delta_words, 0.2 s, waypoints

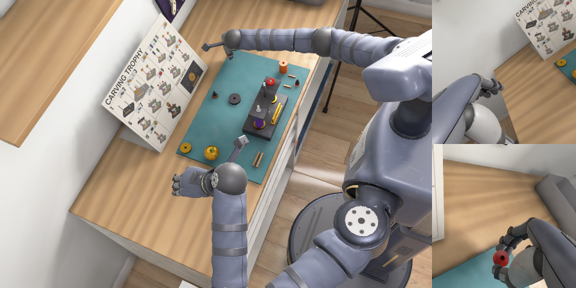R -114 1261 1049, 0 100 1, -18 -1 98, 19, tips 16 29 124, 24 63 125, 6 64 125, -10 40 61, -21 39 55. L -162 953 362, 0 100 0, 91 0 -42, 96, tips 15 12 123, 21 -106 124, 4 -106 125, -13 -107 122, -28 -104 102. Base. Camera 2114, -12 88 45, 99 13 0

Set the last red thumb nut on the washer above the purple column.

R left 10 up 70 near 60 ccw 26 close 15t501518495i498491498m499490496r500500496l500500497 L right 0 tipaway 0 B500500501
